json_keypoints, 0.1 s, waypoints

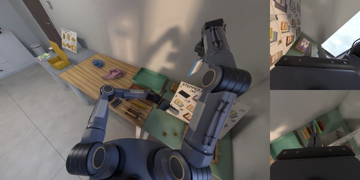R 635 -420 1179, 25 -41 -88, -79 -61 6, 3. L 355 -268 939, -53 -84 -11, -72 38 57, 20. Base. Head 4 50. Camera 51 4 1519, 64 5 -77, 7 -100 0
{"right": {"points": [605.2, -370.8, 1283.9, 644.6, -412.6, 1177.9, 626.3, -426.7, 1179.2]}, "left": {"points": [418.6, -166.8, 951.7, 340.3, -259.9, 950.3, 369.3, -275.3, 927.3]}, "base": [0.0, 0.0, 0.000], "head": [0.071, 0.872]}

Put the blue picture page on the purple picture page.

{"right": {"points": [554.1, -362.1, 1290.2, 578.8, -412.5, 1183.7, 560.6, -421.2, 1185.6]}, "left": {"points": [433.9, -155.5, 965.3, 351.7, -245.1, 965.3, 382.3, -264.3, 948.0]}, "base": [0.0, 0.3, 0.001]}
